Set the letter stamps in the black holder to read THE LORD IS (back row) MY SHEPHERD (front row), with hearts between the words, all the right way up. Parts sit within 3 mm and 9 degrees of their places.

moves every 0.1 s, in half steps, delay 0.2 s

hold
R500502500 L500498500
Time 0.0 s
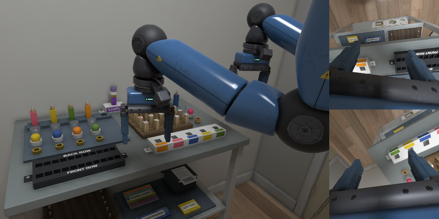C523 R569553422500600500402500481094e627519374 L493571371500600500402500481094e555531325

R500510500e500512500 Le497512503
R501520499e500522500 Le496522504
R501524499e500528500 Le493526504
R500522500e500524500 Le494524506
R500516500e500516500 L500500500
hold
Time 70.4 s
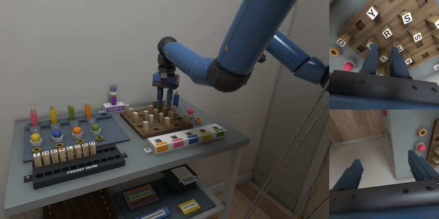C523 R578559477487598512413494451094e640535422 L507582462499600500408499540027e542529389

L524510535502556499500
L513510518500534500500
L504506504500516500500
hold
L500500500
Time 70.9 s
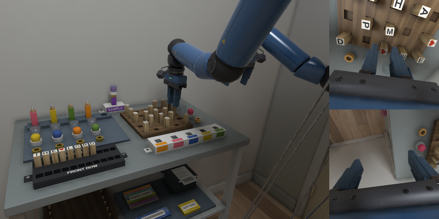C523 R578559477487598512413494451094e640535422 L515585473500600499444500583027e543526398

hold
L500500500
L500508500
L499518498
L500526500
L500530500
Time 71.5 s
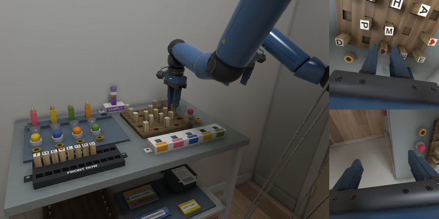C523 R578559477487598512413494451094e640535422 L515586473500600500444500583027e543525399

L500524500
L500514500500500500473
L500506500
hold
hold
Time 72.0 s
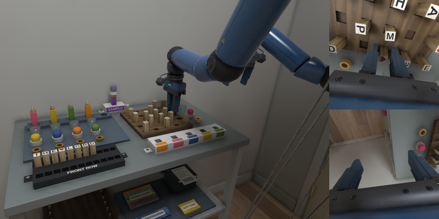C523 R578559477487598512413494451094e640535422 L515592473500600500444500583027e543525399

hold
hold
L500498500
L500490500
L502476499
L500456496500492500500
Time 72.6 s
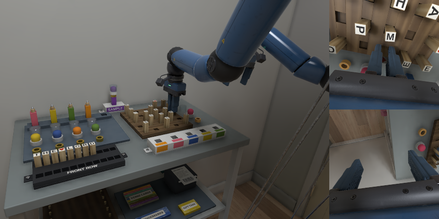C523 R578559477487598512413494451094e640535422 L515592473500600500444500583014e543525399

L495440489500480500500
L478436466500458500500
L461442441500436500500
L446466420499418498500
L438488408499406498500
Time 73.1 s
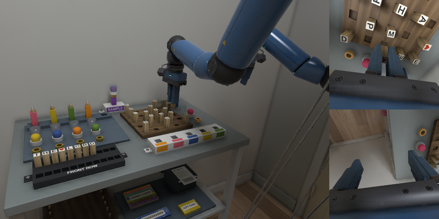C523 R578559477487598512413494451094e640535422 L513580470499600500431499572014e543527396

L436500404500400500500
L436502404498400501500
L439500405498402501500
L438500408500402500500
L437500411500402500500
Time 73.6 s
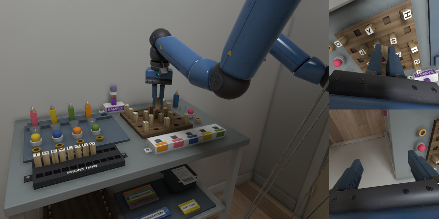C523 R578559477487598512413494451094e640535422 L496575446500600500400500494014e542532381

L437500411498402501500
L437500411498402501500
L434500410500402500500
L434500413500402500500
L434502414498402501500
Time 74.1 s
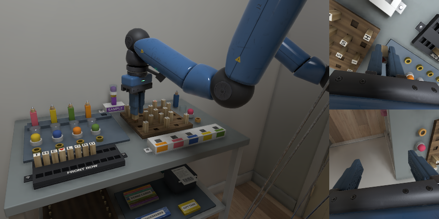C523 R578559477487598512413494451094e640535422 L479575421500600500446500416014e541534372

L437512420498408501500
L444526430500418500500
L461542455500438500500
L478550478498460501500
L491540491499480503500
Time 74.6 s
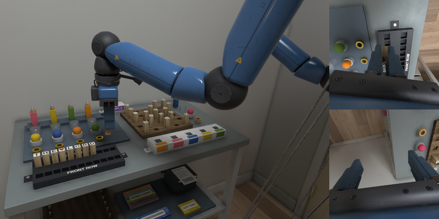C523 R578559477487598512413494451094e640535422 L462578398500600500531500405014e535533368

L497524499501494502500
L501512502
L501504502500500500500
L500500500
hold
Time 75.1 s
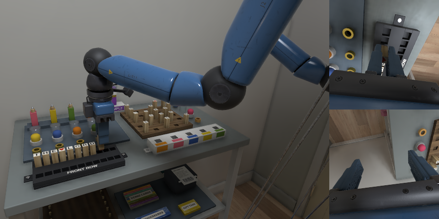C523 R578559477487598512413494451094e640535422 L459587395500600500549500413014e534533367

hold
L497502499
L494504496
L496506496
L499510498
L500512500
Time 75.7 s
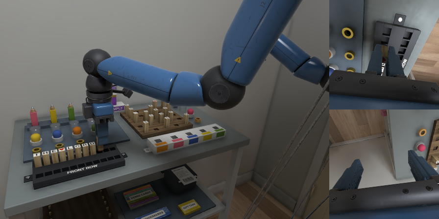C523 R578559477487598512413494451094e640535422 L458588395500600500549500413014e533532367

L500510500
L500510500
L500510500
L502508499
L500506500500500500513
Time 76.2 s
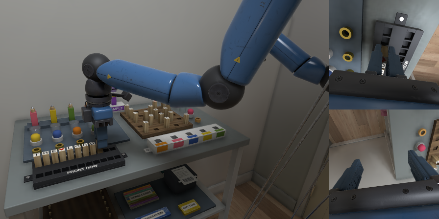C523 R578559477487598512413494451094e640535422 L458591395500600500549500413014e533532367

L500504500
L500502500
hold
hold
hold
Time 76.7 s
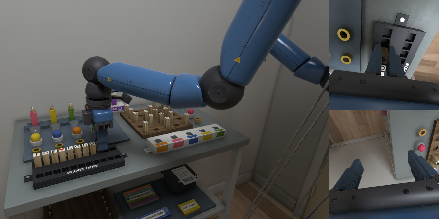C523 R578559477487598512413494451094e640535422 L458593395500600500549500413023e533532367

hold
hold
hold
L500490500
L501478502
L504460512500502500500
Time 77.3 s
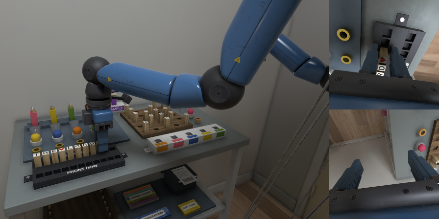C523 R578559477487598512413494451094e640535422 L458593395500600500549500413027e533532367

L510450529500508500500
L519460560500524500500
L529478588500540500500
L533490605500556500500
L533496609500570500500
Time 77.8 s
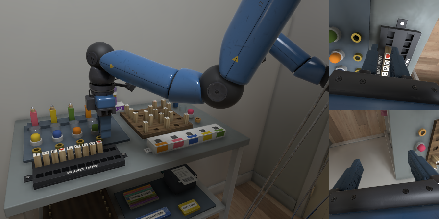C523 R578559477487598512413494451094e640535422 L461583404500600500537500407027e533532371

L534500608500576500500
L534500608500576500500
L534500604500576500500
L532500598502574499500
L525502581502568499500
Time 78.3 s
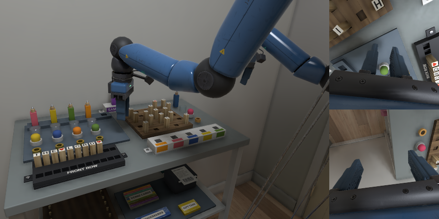C523 R578559477487598512413494451094e640535422 L470582434499600499471499404027e531528383

L519506564500558500500
L513510538500542500500
L507510519502526499500
L503506505
L501502502500502500500
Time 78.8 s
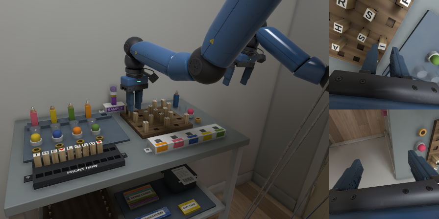C523 R578559477487598512413494451094e640535422 L476584451499600499428499431027e529525391

L500500500
hold
hold
L500508500
L500518500500502500500
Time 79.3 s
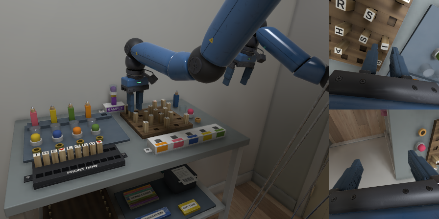C523 R578559477487598512413494451094e640535422 L476585452500600500424500435027e529525392

L500526500
L500528500
L500524500
L500516500500500500473
hold
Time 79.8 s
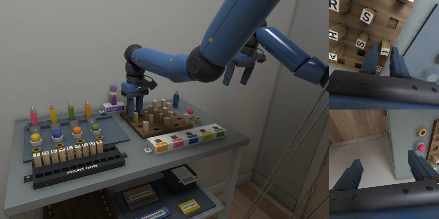C523 R578559477487598512413494451094e640535422 L476591452500600500424500435027e528524392

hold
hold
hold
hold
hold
